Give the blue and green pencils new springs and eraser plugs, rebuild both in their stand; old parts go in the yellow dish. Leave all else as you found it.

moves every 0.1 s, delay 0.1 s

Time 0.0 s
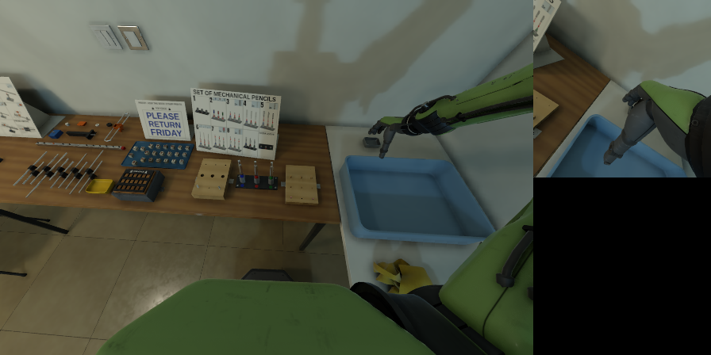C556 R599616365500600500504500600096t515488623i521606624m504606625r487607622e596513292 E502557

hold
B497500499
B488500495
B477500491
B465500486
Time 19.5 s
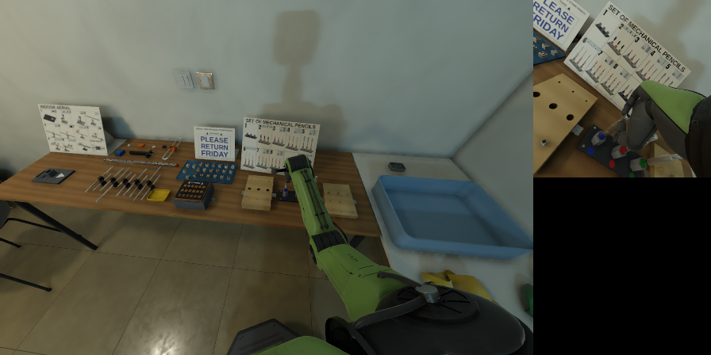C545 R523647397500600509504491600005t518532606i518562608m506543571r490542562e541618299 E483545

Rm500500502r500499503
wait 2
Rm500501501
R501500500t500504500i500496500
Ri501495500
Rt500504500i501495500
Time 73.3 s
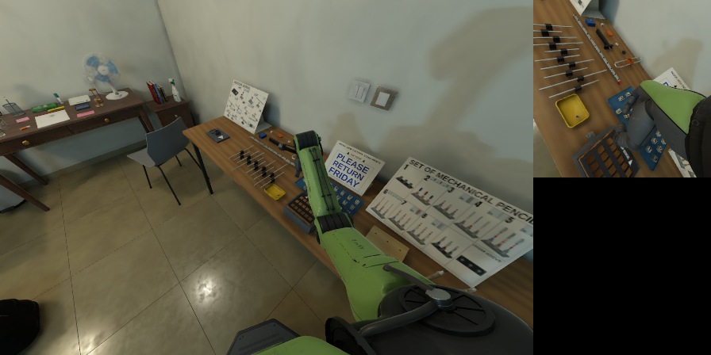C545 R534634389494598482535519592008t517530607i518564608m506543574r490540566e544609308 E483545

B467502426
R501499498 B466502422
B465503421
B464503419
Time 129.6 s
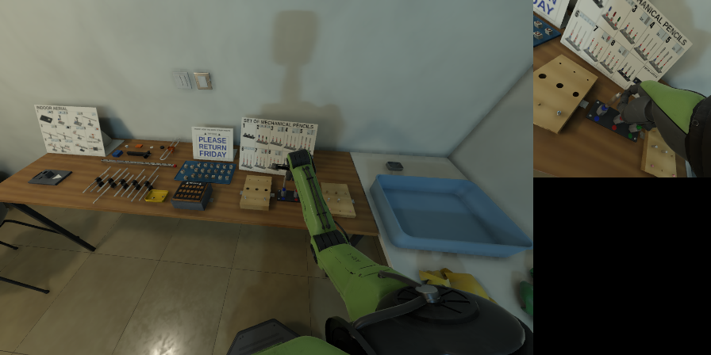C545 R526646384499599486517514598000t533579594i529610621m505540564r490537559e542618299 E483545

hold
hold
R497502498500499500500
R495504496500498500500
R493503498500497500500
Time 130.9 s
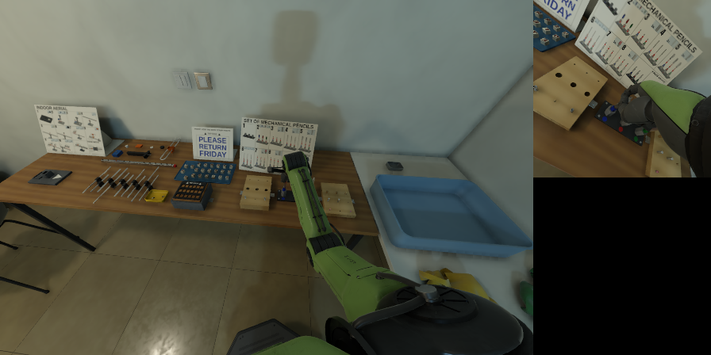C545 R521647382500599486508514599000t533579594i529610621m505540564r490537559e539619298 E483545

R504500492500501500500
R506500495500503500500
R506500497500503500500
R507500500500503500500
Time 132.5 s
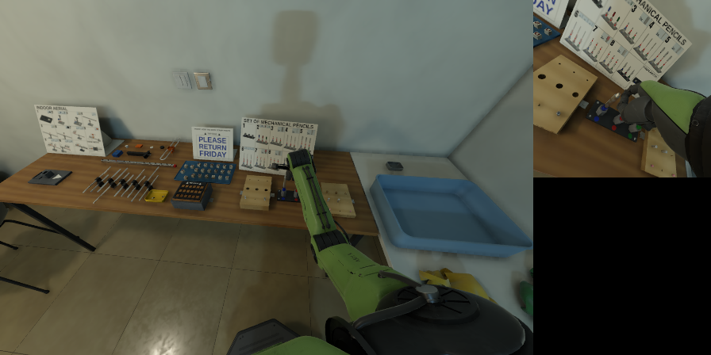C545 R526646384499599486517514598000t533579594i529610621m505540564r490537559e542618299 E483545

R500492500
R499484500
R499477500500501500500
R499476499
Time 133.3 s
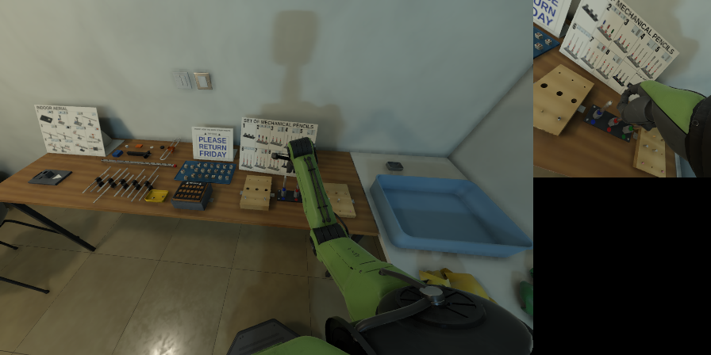C545 R526633384499599486518514597000t533579594i529610621m505540564r490537559e542615303 E483545

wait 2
Rt500498502
Rt499484517i496499501m500501502
Rt494457530i491498502m501501505r500501502
Rt487431529i489496502m501502507r500501504
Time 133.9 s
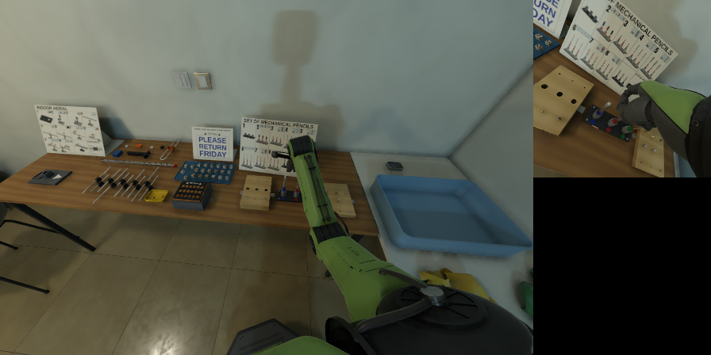C545 R526633384499599486518514597000t533576598i528610622m505540564r490537559e542614304 E483545

Rt486427515m501501506r500501505
Rt487446501i495497501m500502505r500501504
Rt492471495i497499500m500502504r500502504
Rt496489497
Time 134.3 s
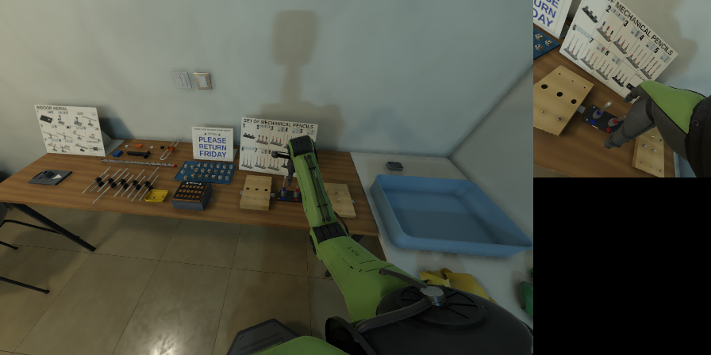C545 R526633384499599486518514597060t519499626i517606624m506542572r490539564e542614304 E483545

hold
hold
hold
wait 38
R497500508502498500500t500501500i500496501
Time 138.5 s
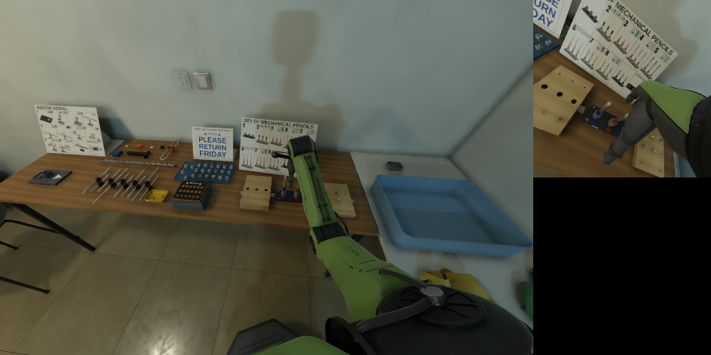C545 R526633384499599486518514597071t515488623i515605624m506544574r490540566e542614304 E483545

R495500516505495500500t500509501i500484501
R493500519510493499500t500512501i500482497
R493502518514492499500t500514500i500485493
R493508518513493499500t500512494i501487483
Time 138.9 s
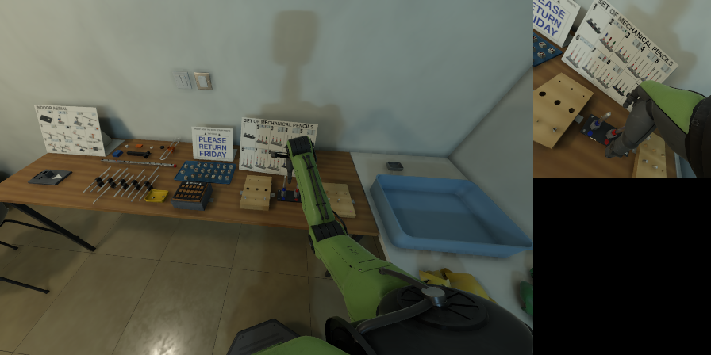C545 R524633390500600496510504599053t515498624i515588623m506544574r490540566e541614304 E483545

R494513517509494500500t500513487i501489486
R496514512505497500500t500512484i501490491
R498513506t501510487i501490497
R499508501501499500500t501512493i501488500
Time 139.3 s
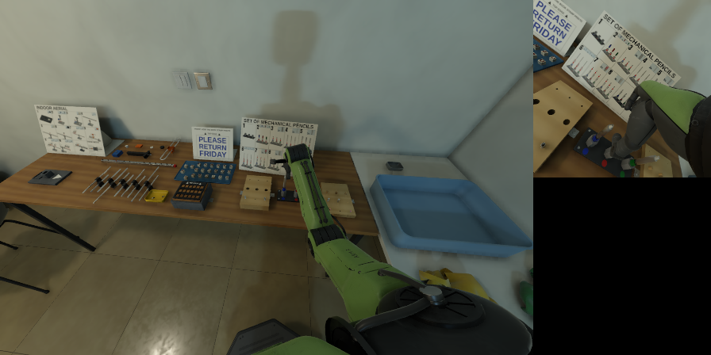C545 R522638397500600508503492600030t516514611i516575608m506544574r490540566e540616302 E483545

Rt501510497i501490500
R500500499500500500500t501512499i500495500
R500499500i500497500
hold
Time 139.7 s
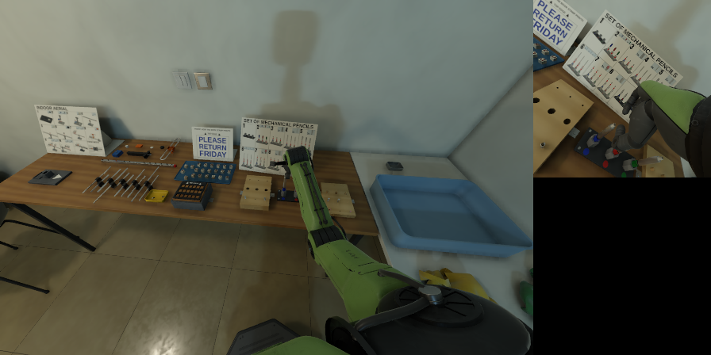C545 R522639397500600508503492600012t517527606i518564608m506544574r490540566e540616302 E483545

Rt500496500i501498499
Rt500499499i501494498m500500498r500500498
Rt500501500i500499500m499500500r500500499
R500501500t500504499i500496499m500500499r500500499
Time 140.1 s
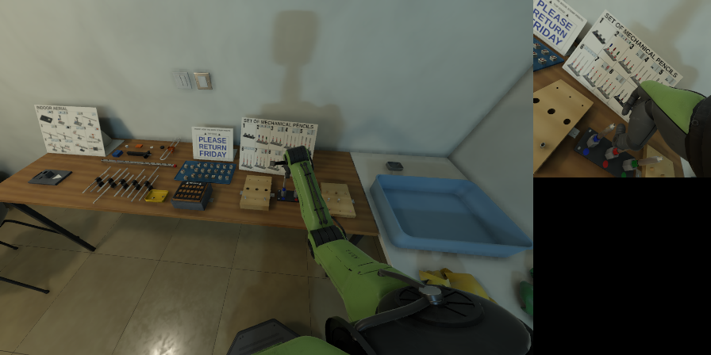C545 R522639397500600508503492600009t517528606i518560607m506544573r490540565e540616302 E483545

R500506500t500502501i499503501m500500501r500500501
R500512500t500501501
R499516500500499500500
R499516500
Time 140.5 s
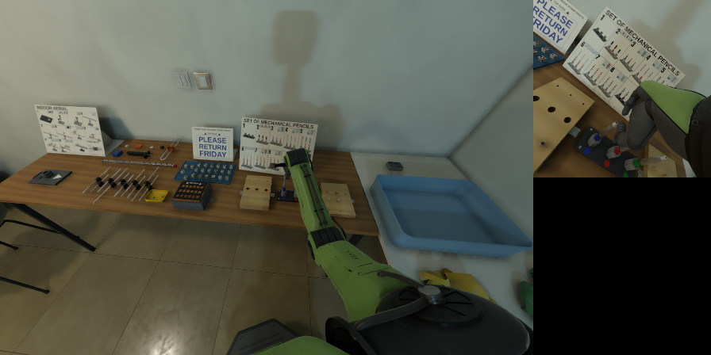C545 R522642397500600508503492600007t517531607i518562608m506544574r490540566e540617301 E483545

R500514500
R500510500
R500505500
hold
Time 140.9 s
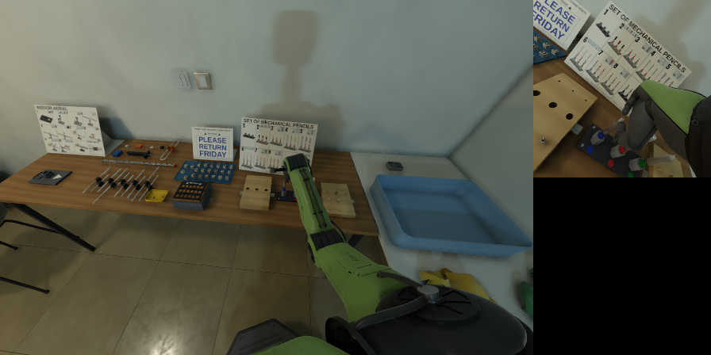C545 R522647397500600508502492600007t517531607i518563608m506544574r490540566e540618300 E483545

R500500500
Rt500505499i500496500
Ri500495500
hold
Ri501495500
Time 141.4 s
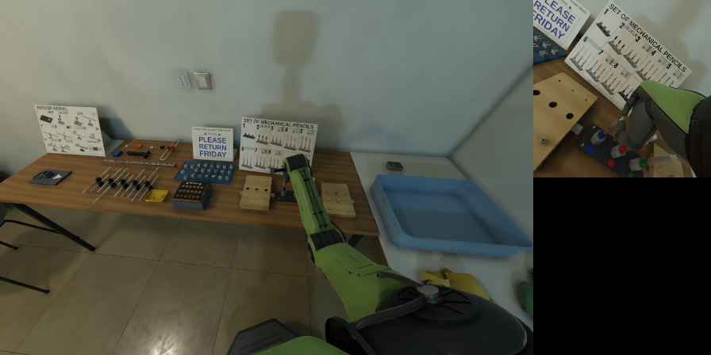C545 R522648397500600508502492600002t517534606i518560608m506543574r490540566e540618300 E483545

Rt500501500i500495500
Rt500501500i500495500
Rt500502500i500495499
Rt501500499i501498498
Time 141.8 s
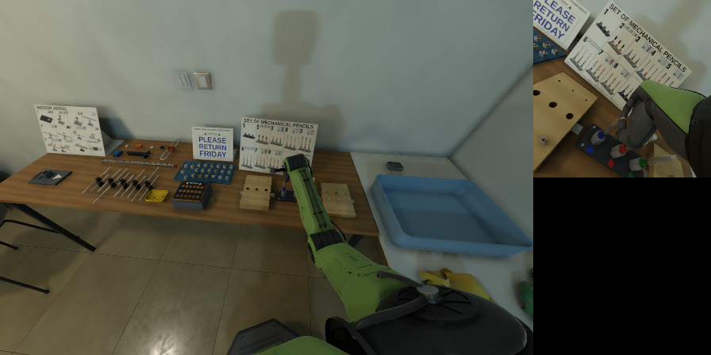C545 R522648397500600508502492600000t517536606i519555609m506543574r490540566e540618300 E483545

Rt501501498i501497497m500500497r500500497
Rt501502498
Rt500504499i500497499m500500497r500500497
Rm500500497r500500497
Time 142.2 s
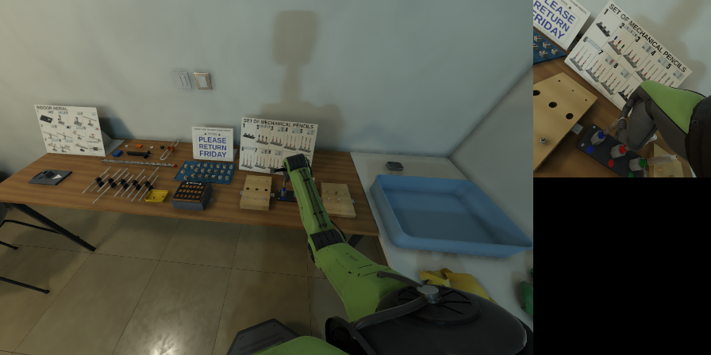C545 R522648397500600508502492600000t518536605i519554607m506544572r490540564e540618300 E483545

Rm500500497
Rm500500497r500500497
Rm500500497r500501497
hold
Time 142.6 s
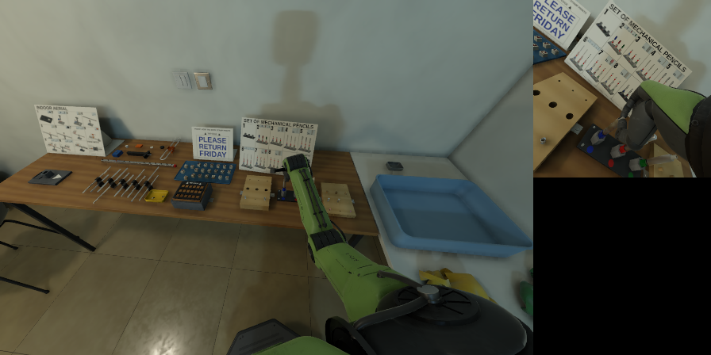C545 R522648397500600508502492600000t517537606i519554608m506544568r490540561e540618300 E483545

R500498500
R500496500
R500493500
R500492500
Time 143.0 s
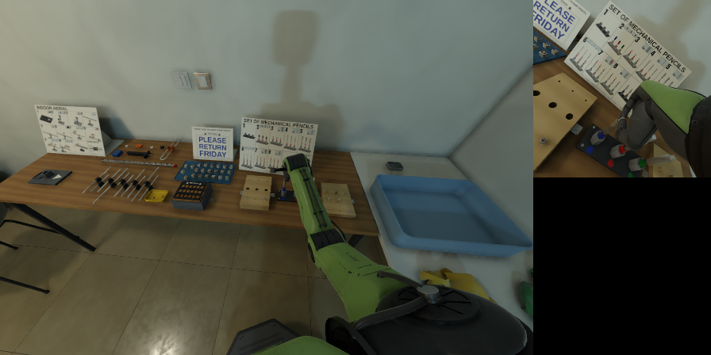C545 R522647397500600508502492600000t517537606i519554608m507544566r490541559e540618300 E483545

R499491500
R499491501
R500492502
R500493502
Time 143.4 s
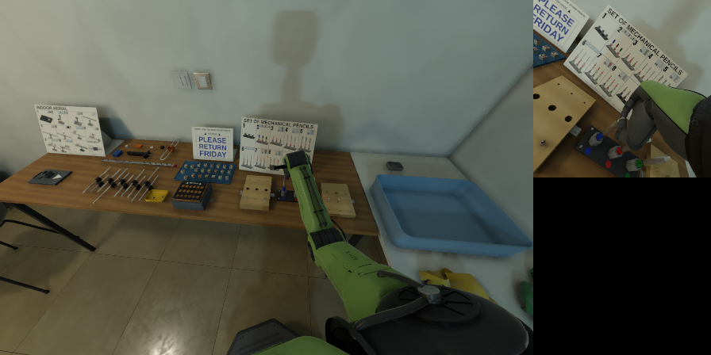C545 R522643397500600508502492600000t517537606i519554608m507544566r490541558e540617301 E483545

R500494500
R500495497
R500497496500501500500
R500497497
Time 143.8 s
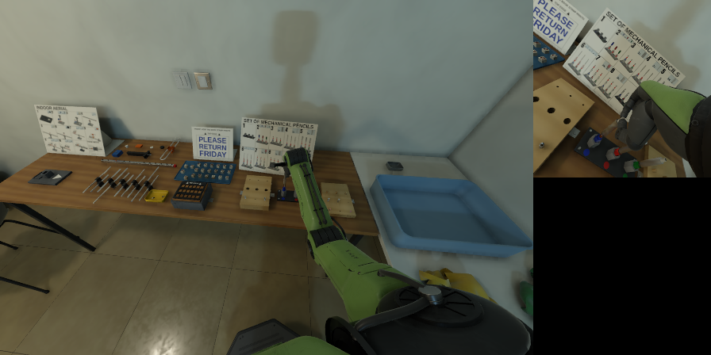C545 R522641397501600508502492600000t517537606i519554608m507544566r490541558e540616301 E483545

R500496499
R500496502500500500500
R499496504
R499496504
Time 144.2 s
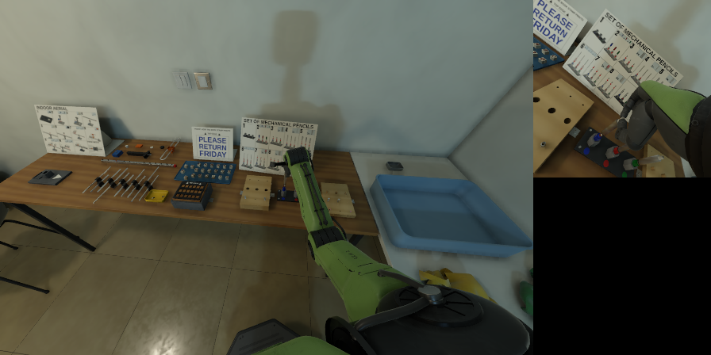C545 R522639397500600508503492600000t517537606i519554608m507544566r490541558e540616302 E483545

R500496500
R500496497
R500494497
R500492499
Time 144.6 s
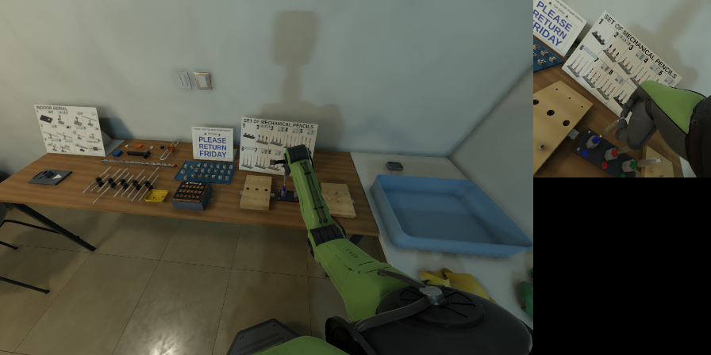C545 R522638397500600508503492600000t517537606i519554608m507544566r490541558e540616302 E483545

R500490501
R498490501
R488492501500497500500
R477497502500493500500
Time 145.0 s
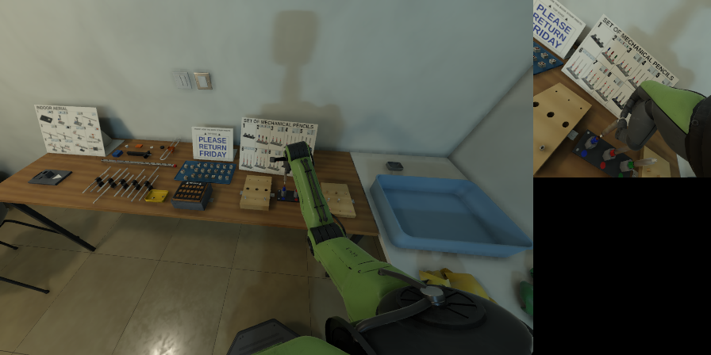C545 R521634397500600508503492600000t517537606i519554608m507544566r490541558e540615303 E483545

R466500503500490500500
R460501504500489500500
R462505504501489500500
R468511503501491500500
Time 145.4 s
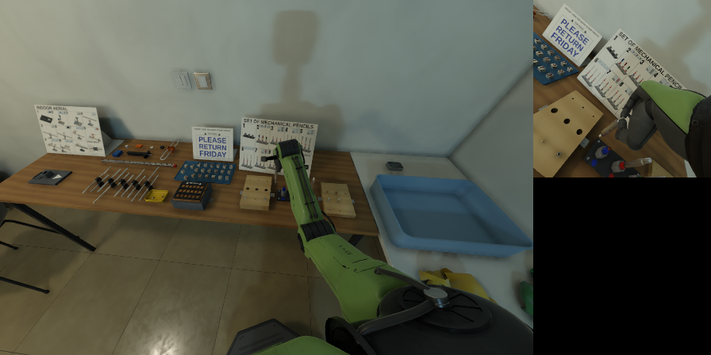C545 R509633399499600508490492599000t517537606i519554608m507544566r490541558e532613305 E483545

R479517502500494500500
R489521501
R496521500500499501500
R498517499
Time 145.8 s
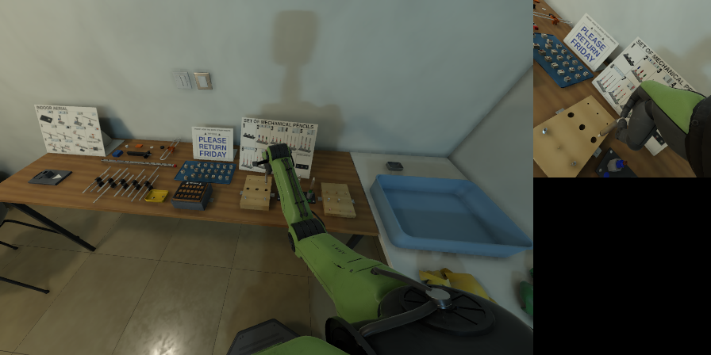C545 R499640400499600508481492598000t517537606i519554608m507544566r490541558e527612305 E483545

R499512499
R500508500
R500504500
hold
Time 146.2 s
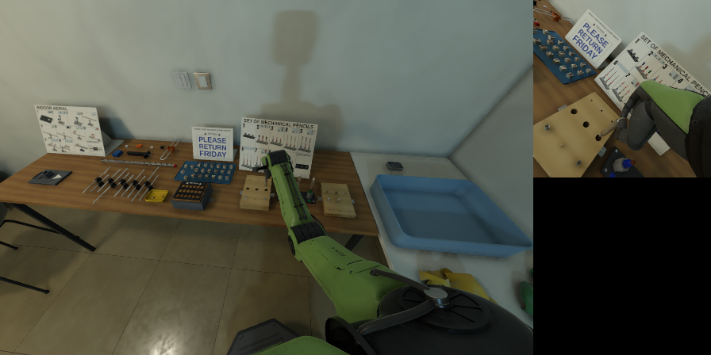C545 R499646400498600508481491598000t517537606i519554608m507544566r490541558e527614303 E483545

hold
R500500500
hold
hold
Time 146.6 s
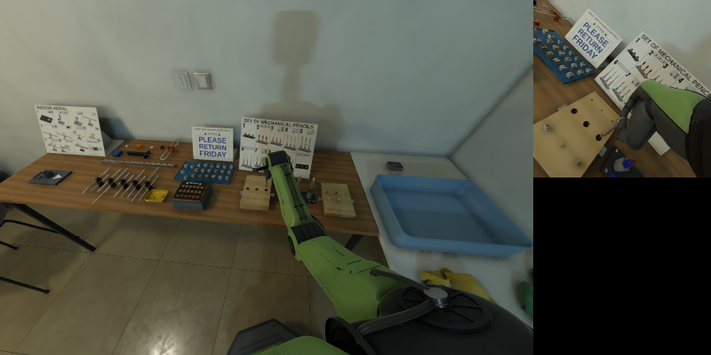C545 R499646400498600508481491598000t517537606i519554608m507544566r490541558e527614303 E483545

hold
R500502500
R500504500
R500508499
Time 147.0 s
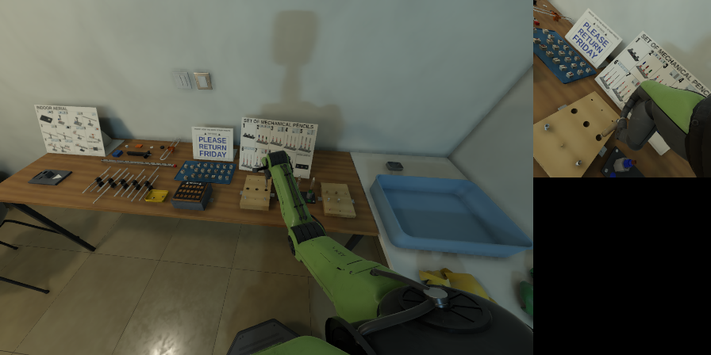C545 R499646400498600508481491598000t517537606i519554608m507544566r490541558e527614303 E483545

R500510499
R500511500
R500510500
R500509500
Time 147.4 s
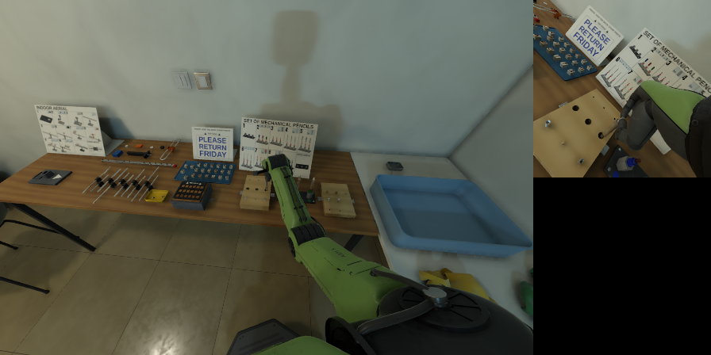C545 R499650400498600508481491598000t517537606i519554608m507544566r490541558e527614303 E483545

R500507500
R500505500
R500504500
R500504500
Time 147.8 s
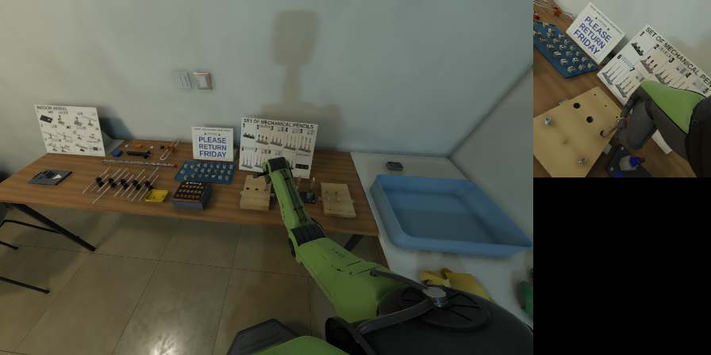C545 R499653400498600508481491598000t517537606i519554608m507544566r490541558e527615302 E483545

R500504500
R500506500t501504498m500501499r500501499
R500508500
R500507500
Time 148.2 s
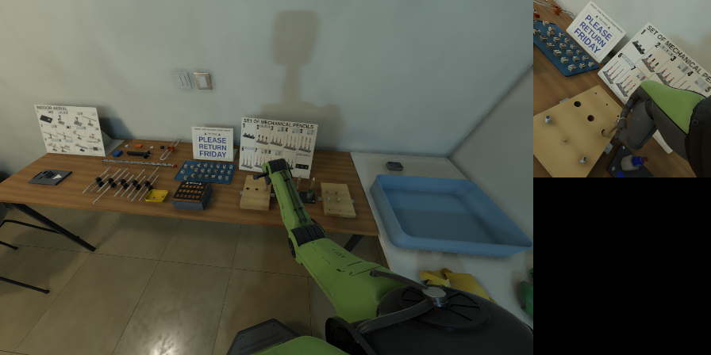C545 R499656400498600508481491598000t517537606i519554608m507544566r490542558e527615302 E483545

R500505500
R500503500
Rt500502498i500498499
Rt500501500i500499500
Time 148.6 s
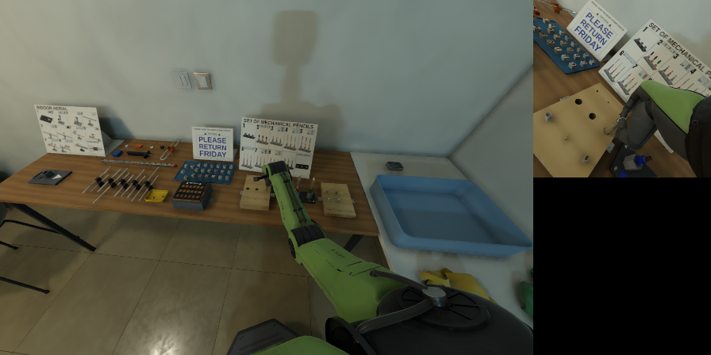C545 R499658400498600508481491598000t518537606i519554608m507545565r490542558e527615302 E483545

Rt500499500i500501500
Rt500498501i500502500
Rt500496501i500503500
Rt500495500i499504499
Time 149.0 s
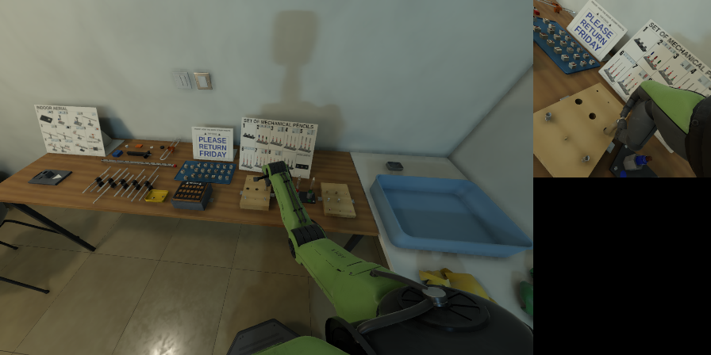C545 R499658400498600508481491598000t517536606i519555608m507545565r490542558e527615302 E483545

Rt500494501i499508500m500499504r500499504
Rt500498500m500500506r500499505
Rt500499500m500499507r500498506
Ri500501500r500499505
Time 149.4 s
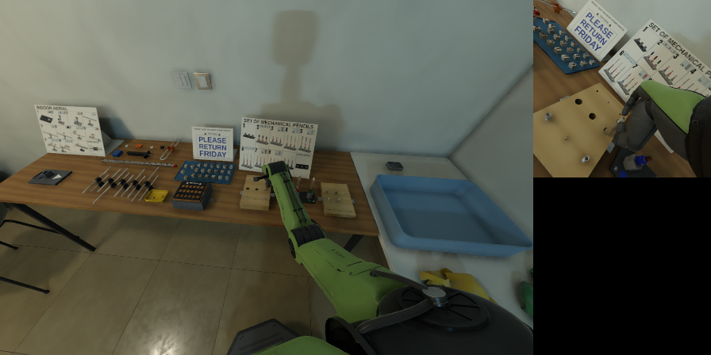C545 R499658400498600508481491598008t517530607i518562608m507544569r490541561e527615302 E483545

Rm500500503
hold
Rr500500501
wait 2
R499498500
R499495500
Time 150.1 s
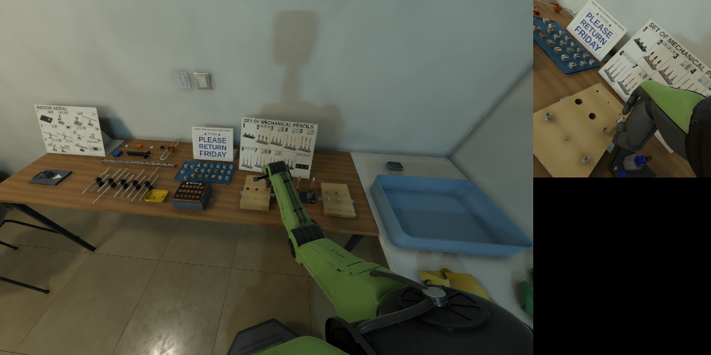C545 R499658400498600508481491598008t517530606i518564608m507544574r490540566e527615302 E483545

R500491500
R502490499
R511494498500502500500
R522499497500505500500
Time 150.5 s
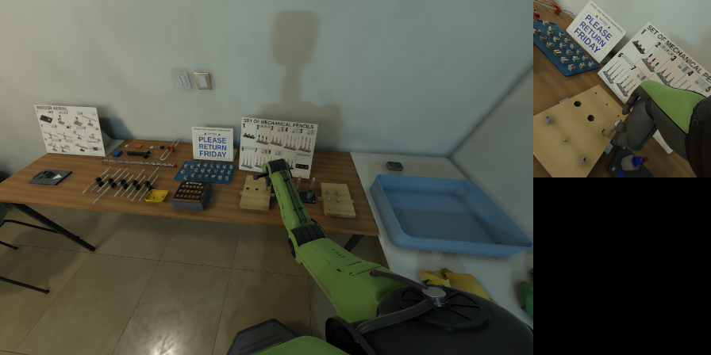C545 R499655400498600509481491598008t517530606i518564608m507544574r490540566e527615302 E483545

R533503497500508500500
R538504496500510500500
R536503496500509500500
R530502497500508500500
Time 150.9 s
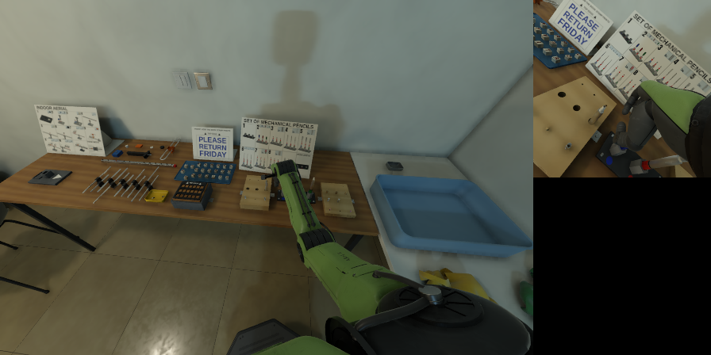C545 R511655398499600509491491599008t517530606i518564608m507544574r490540566e534618300 E483545

R521502498500505500500
R514501499500503499500
R507501499500502500500
R503500500
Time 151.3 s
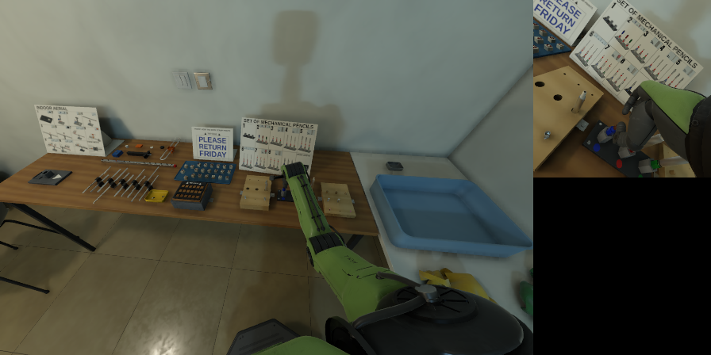C545 R521656397500600509499491600008t517530606i518564608m507544574r490540566e540619298 E483545

hold
hold
hold
R500505500
R500511500500499500500
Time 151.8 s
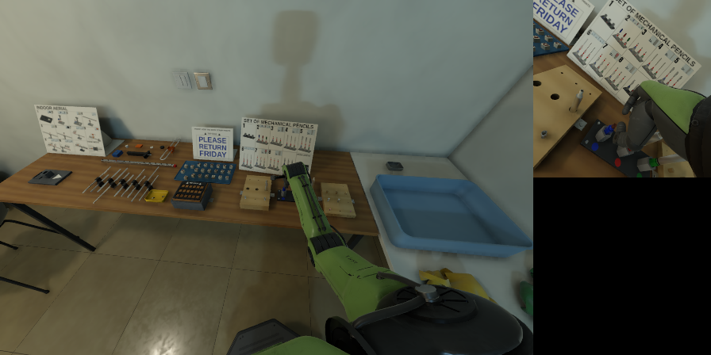C545 R522656397500600509501491600008t517530606i518564608m507544574r490540566e540619298 E483545

R500515500
R500515500
R500512500
R500508500
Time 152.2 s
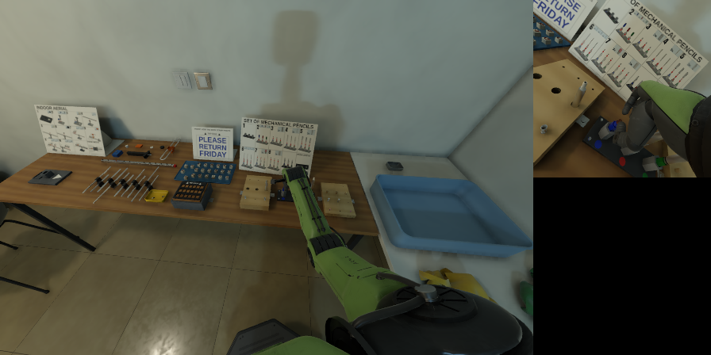C545 R522662397500600509500491600008t517530606i518564608m507544574r490540566e540620297 E483545

R500504500
hold
hold
Rt500504500i500495500
Rt500505500
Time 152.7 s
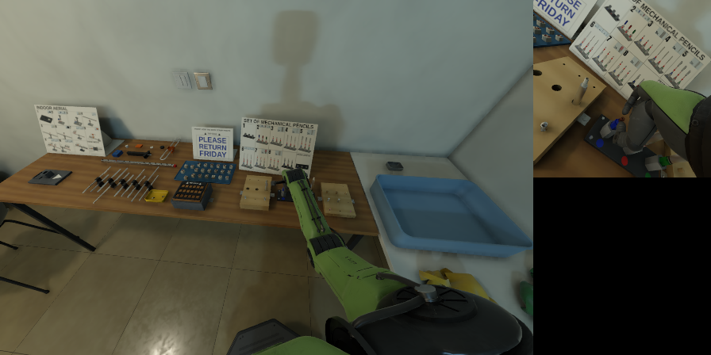C545 R522664397500600509500491600008t517530606i518564608m507544574r490540566e540620297 E483545

Ri500494500
Ri501494499
Ri501494500
Rt500501500i501495500
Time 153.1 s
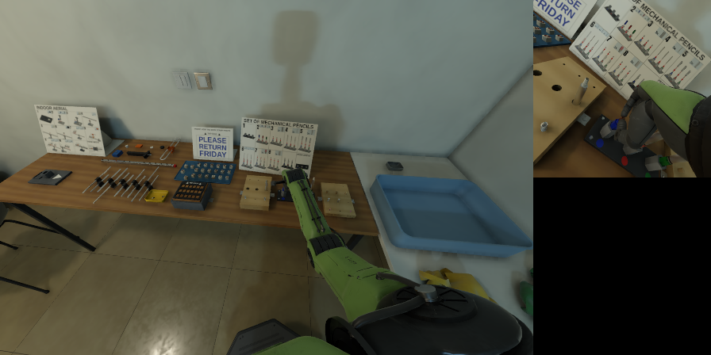C545 R522664397500600509500491600000t517535606i519556608m507544574r490540566e540620297 E483545

Rt500498499i500499499
Rt501501498i500499498m500500498r500500498
Rm500500497r500500497
Rt500503499i500498499
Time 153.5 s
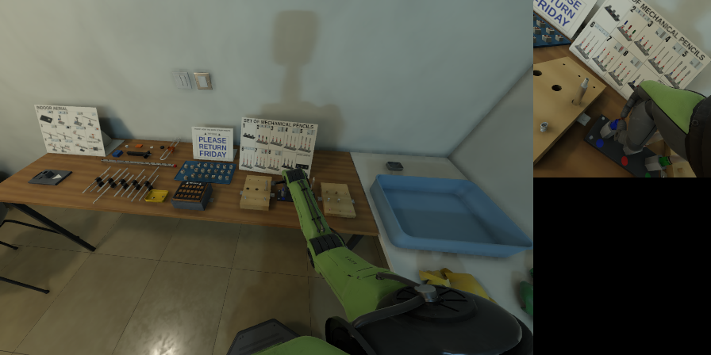C545 R522664397500600509500491600000t518534606i519554607m507544573r490540565e540620297 E483545

Rt500502500m500500497r500500497
Rm500500497r500500497
Rm500500497
Rt500503499i500497499r500501498
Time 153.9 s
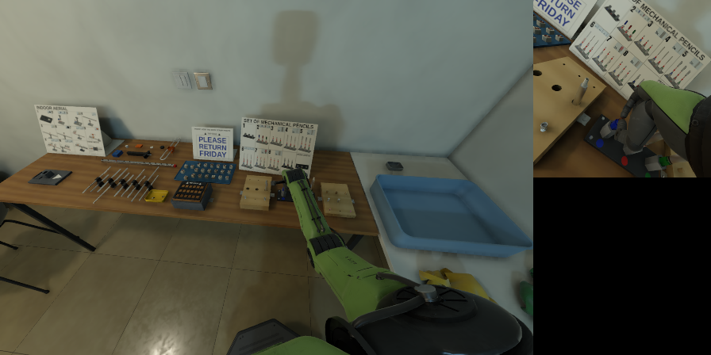C545 R522664397500600509500491600000t518535606i519554607m507544569r490540561e540620297 E483545

hold
hold
R500498500
R500496500
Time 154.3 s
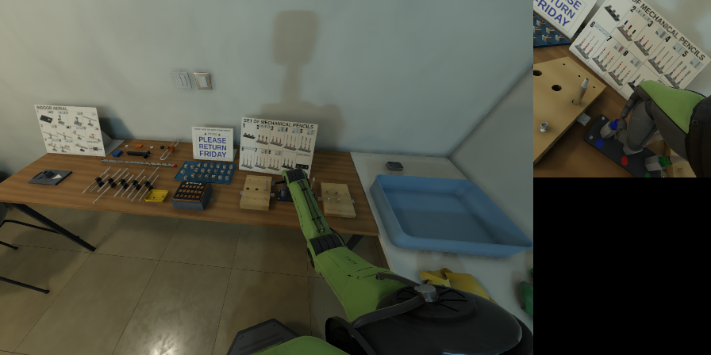C545 R522664397500600509500491600000t517535606i519554608m507544568r490541560e540620297 E483545

R500493500
R500490500
R500488500
R500487500
